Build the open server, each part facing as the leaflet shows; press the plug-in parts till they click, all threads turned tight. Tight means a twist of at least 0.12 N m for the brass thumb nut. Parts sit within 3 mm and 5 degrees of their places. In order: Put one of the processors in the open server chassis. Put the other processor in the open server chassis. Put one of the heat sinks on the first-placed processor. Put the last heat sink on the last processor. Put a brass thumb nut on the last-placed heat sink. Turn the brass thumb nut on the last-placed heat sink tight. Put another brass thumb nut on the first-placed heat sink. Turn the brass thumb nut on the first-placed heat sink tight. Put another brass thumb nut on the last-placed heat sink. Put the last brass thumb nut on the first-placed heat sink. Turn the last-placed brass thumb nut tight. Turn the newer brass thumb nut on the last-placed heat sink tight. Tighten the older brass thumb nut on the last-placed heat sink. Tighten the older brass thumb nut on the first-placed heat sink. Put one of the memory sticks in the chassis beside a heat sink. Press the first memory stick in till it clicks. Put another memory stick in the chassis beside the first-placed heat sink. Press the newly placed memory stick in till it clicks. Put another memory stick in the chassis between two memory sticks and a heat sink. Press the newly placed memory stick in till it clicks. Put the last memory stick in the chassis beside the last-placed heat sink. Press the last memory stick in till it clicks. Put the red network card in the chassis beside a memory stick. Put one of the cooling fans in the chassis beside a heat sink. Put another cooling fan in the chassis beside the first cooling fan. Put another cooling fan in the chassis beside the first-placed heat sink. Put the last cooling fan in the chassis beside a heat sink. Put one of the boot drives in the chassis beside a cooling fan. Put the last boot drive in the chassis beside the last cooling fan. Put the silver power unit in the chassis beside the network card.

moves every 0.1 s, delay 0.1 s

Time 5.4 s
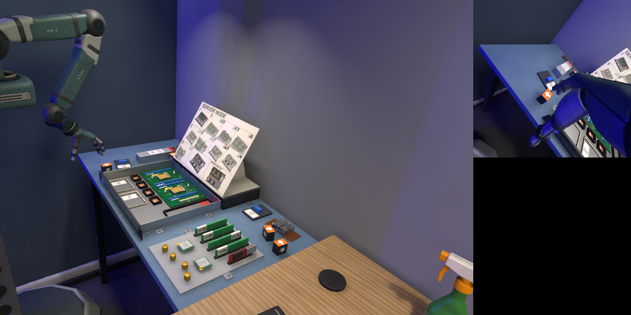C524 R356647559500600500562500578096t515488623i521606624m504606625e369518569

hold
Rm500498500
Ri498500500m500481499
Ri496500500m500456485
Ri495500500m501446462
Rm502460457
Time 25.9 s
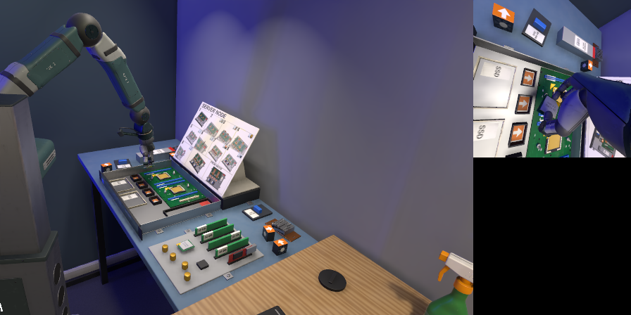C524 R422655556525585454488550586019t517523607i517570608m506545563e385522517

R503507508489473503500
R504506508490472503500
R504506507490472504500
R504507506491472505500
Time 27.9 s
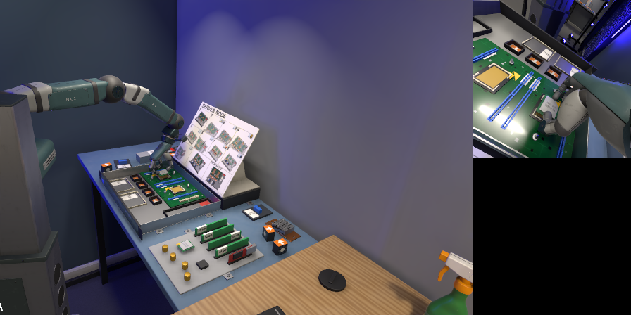C524 R434667570521597494420514442019t518523608i517569607m506545563e396570532

hold
hold
hold
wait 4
R500494500
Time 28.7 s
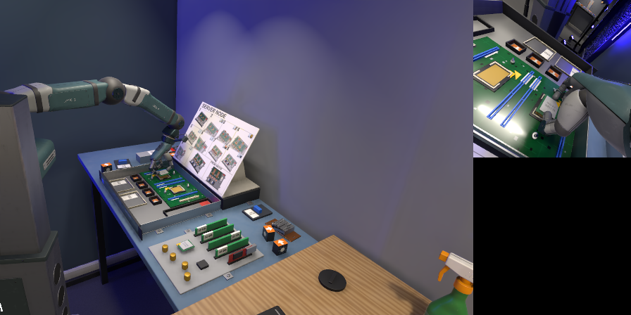C524 R434667570522597494420514442019t518523608i517569607m506545563e396570532

R500488500
R500485500
R500486500
R500491500
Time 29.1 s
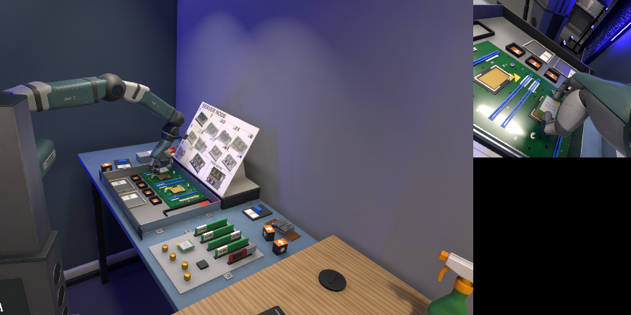C524 R434662571522597494420514442019t518523608i517569607m506545563e395565532

hold
hold
hold
B496500500
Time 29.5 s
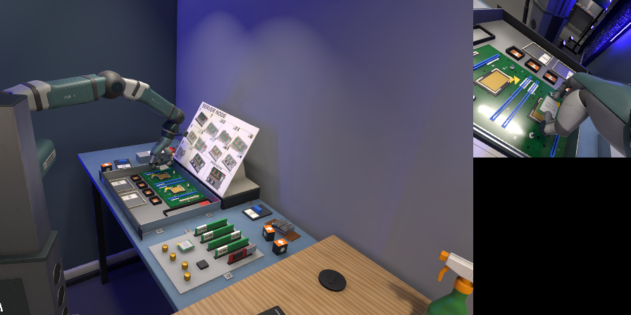C524 R434661570522597494420514442019t518523608i517569607m506545563e395565531

B485500500
B470500499
B456500498
B447500498
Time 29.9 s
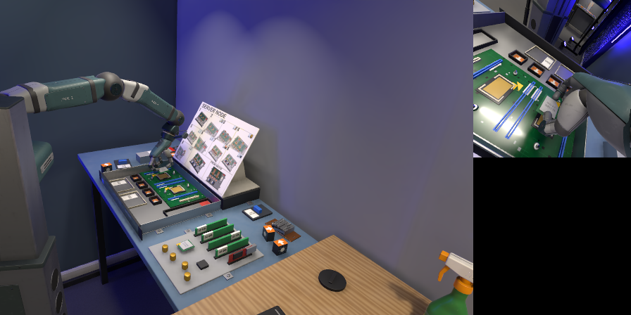C524 R436661560522597493420514442019t518523608i517569607m506545563e397565521

B443500498
B444500498
B451500498
R500500500500499500500t500507497i501494498 B463500499
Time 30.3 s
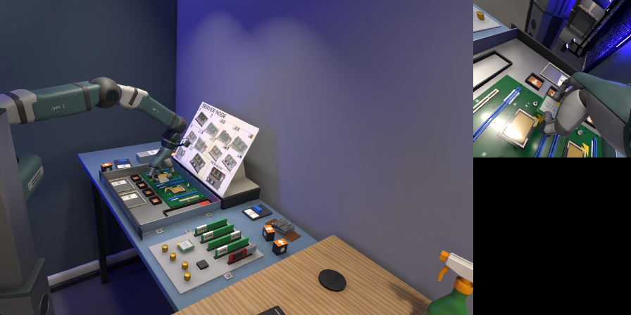C524 R441661536522597494420514442019t518523608i517569607m506545563e402565497

B478500500
B493500498
B506500488
R499501502 B515500474
